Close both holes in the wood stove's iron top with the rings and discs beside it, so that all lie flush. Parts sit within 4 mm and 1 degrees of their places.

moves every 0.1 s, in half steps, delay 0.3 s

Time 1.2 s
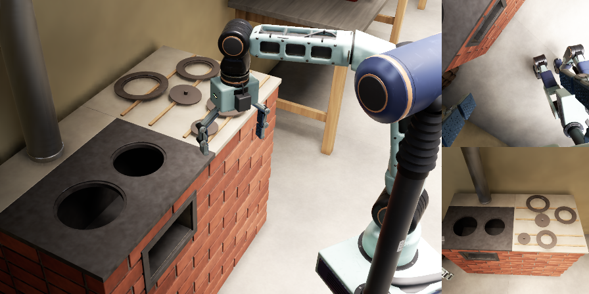C538 R506700509500600500590500544138e592636488

hold
B501499501
B504497503
B509493506
B514489510
B518486513
B523483516
B527480519
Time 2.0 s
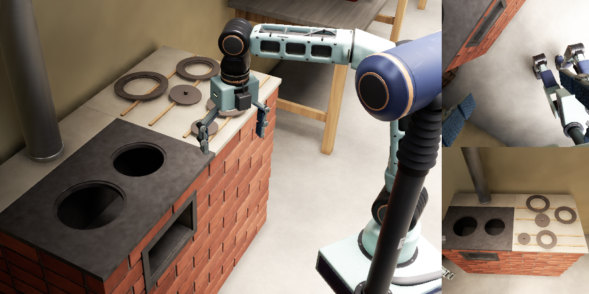C538 R506700512500600500589500545138e592636492

B531478522
B534475524
B536473526
B540470529
B543468531
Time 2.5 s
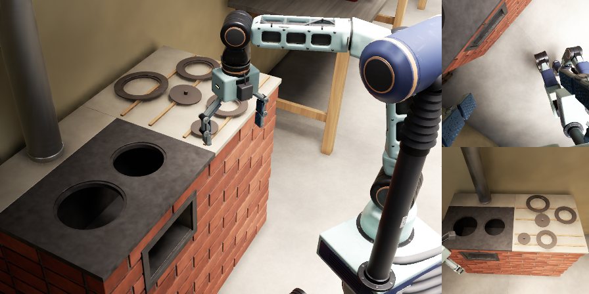C538 R507700522500600500585500552138e594636509

B545467532
B548466534
B549465535
B550464536
B551463536
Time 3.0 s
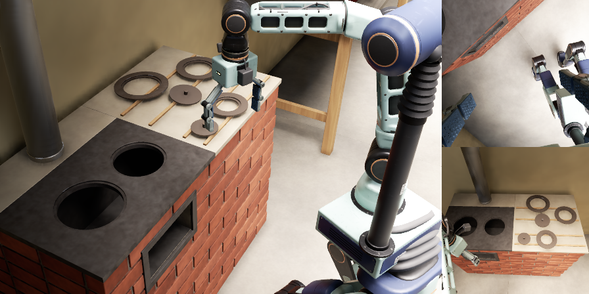C538 R506700539500600500579500562138e594636536

B552462537
B551463536
B552463537
B551463536
B549464535
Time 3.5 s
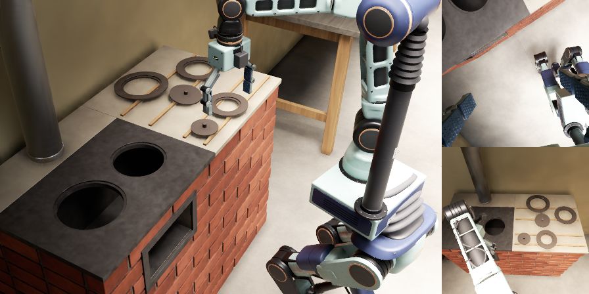C538 R503700558500600500569500572138e591636567

B547466534
B546467533
B543469531
B540470528
B537473526
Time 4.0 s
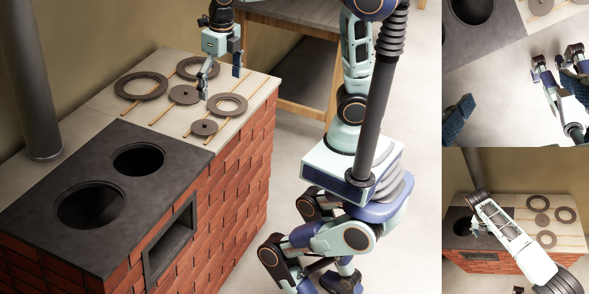C538 R497700576500600500559500580138e583636596

B534475524
B530478522
B526480519
B522483516
B518486513
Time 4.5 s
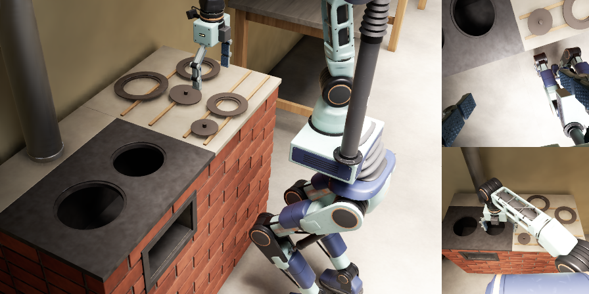C538 R491700589500600500551500586138e575636617

B514490510
B509493507
B505497503
hold
hold
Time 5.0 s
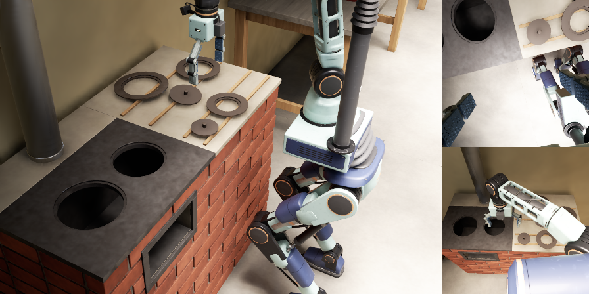C538 R488700594500600500547500588138e570636627

hold
hold
hold
R497510520500500500460
R494522541500500500460
R490536564500502500460
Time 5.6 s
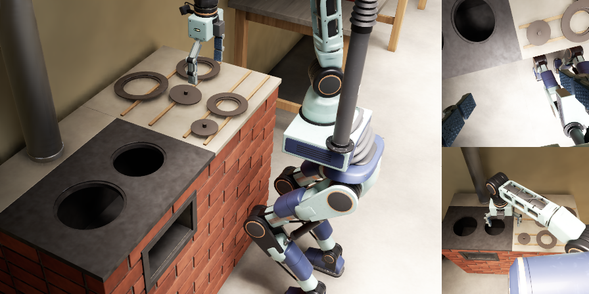C538 R488700594500600500547500588138e570636627

R487544579500502500460
R483550590500502500460
R483550592500502500460
R484550591500502500465
R485550593501502502500
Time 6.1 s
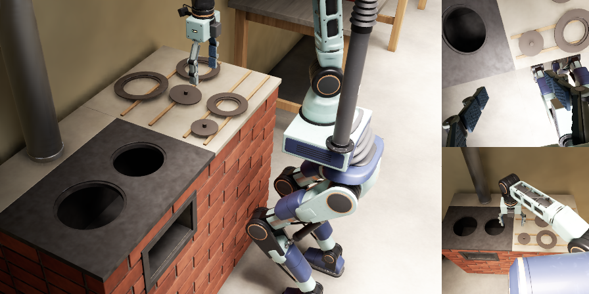C538 R485710612500600500548500588086e572635629

R485550593501502502500
R484552594503504501500
R484550594502504499500
R485550593500504500500
R485548593501504502500
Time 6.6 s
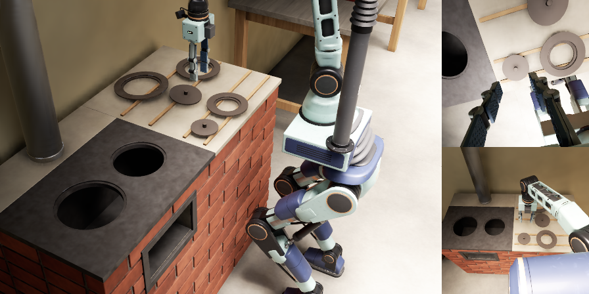C538 R481724638500600500550501586051e567636633

R484550596503504501500
R484548594503504501500
R484548594500504500500
R484546594500504500500
R483548597501506502500
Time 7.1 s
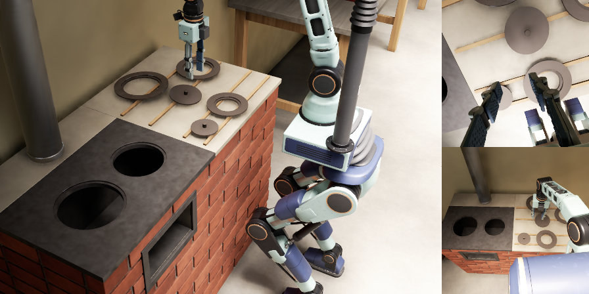C538 R477737663500600500553500585051e557639640

R483546592
R484546596503504501500
R484544594503506501500
R484542594501506502500
R484538594501504502500
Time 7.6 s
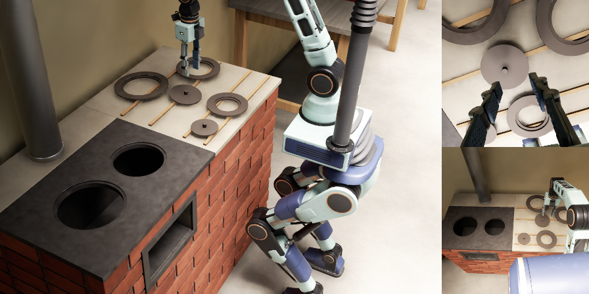C538 R472750689500600499557500582051e544647652

R485534589
R488526567502502499500
R492518545
R496508522501500502500
hold
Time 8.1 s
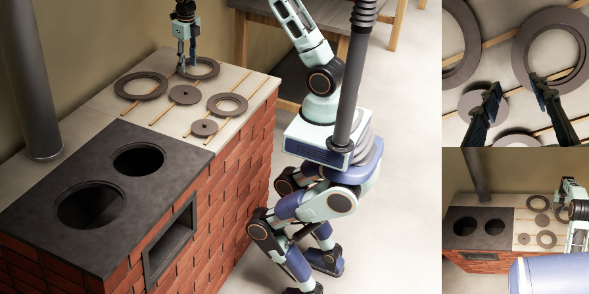C538 R468760713501600499560500580051e535658665

R500500500
hold
hold
hold
R499518498
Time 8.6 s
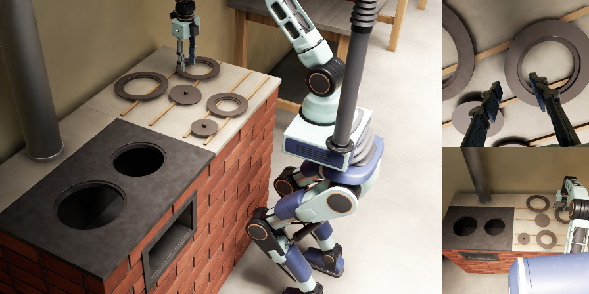C538 R468761716500600500560500580051e534660667

R500538496
R500548496502500499500
R499542498
R500532500
R500522500
R500510500
